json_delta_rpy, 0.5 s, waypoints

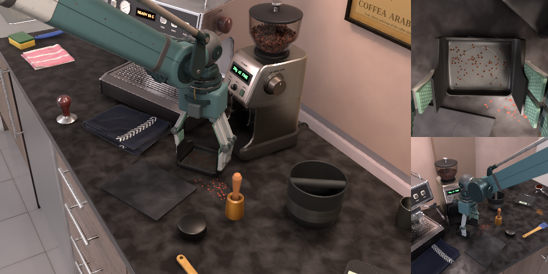R 859 408 41, 0 0 -100, 67 -75 0, 115. Camera 419 -577 830, 34 75 -56, 92 -40 2

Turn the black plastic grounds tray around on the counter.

{"arm": {"position": {"x": -0.5, "y": 12.1, "z": 12.0}, "rotation": {"roll": 0.0, "pitch": 0.0, "yaw": 5.5}, "grip": 0.68}}
